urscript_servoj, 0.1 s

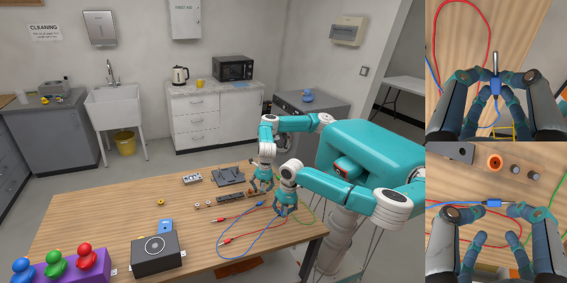R joints 91 32 -71 78 92 -93 -87, 512 -80 99, 1 -1 -100, -87 49 -1, 40, tips 0 -27 123, 27 0 123, 0 27 123, -27 0 123. L joints 97 35 -79 81 -79 88 -145, 501 85 111, 0 1 -100, -87 50 1, 17, tips 0 14 122, 16 0 123, 0 -16 123, -16 0 122. Torso joints 422. Base. Camera 966 616 829, -25 -82 -51, -95 30 -1
servoj([1.5804, 0.5612, -1.2311, 1.3610, 1.6052, -1.6261, -1.5166]) # right
rq_move(174) # right
set_thumb([0.000, -0.027, 0.123]) # right
set_index([0.027, 0.000, 0.123]) # right
set_middle([0.000, 0.027, 0.123]) # right
set_ring([-0.027, 0.000, 0.123]) # right
servoj([1.6977, 0.6159, -1.3869, 1.4070, -1.3868, 1.5398, -2.5372]) # left
rq_move(221) # left
set_thumb([0.000, 0.014, 0.122]) # left
set_index([0.016, 0.000, 0.123]) # left
set_middle([0.000, -0.016, 0.123]) # left
set_ring([-0.016, 0.000, 0.122]) # left
set_torso([0.422])
set_base([0.000, 0.000, 0.0000])

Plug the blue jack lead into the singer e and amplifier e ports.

servoj([1.5714, 0.5537, -1.2359, 1.3546, 1.5962, -1.6170, -1.5191]) # right
rq_move(251) # left
set_thumb([0.000, -0.015, 0.100]) # left
set_index([-0.025, -0.001, 0.083]) # left
set_middle([0.001, 0.026, 0.081]) # left
set_ring([0.023, -0.002, 0.084]) # left
set_base([0.000, 0.000, -0.0005])
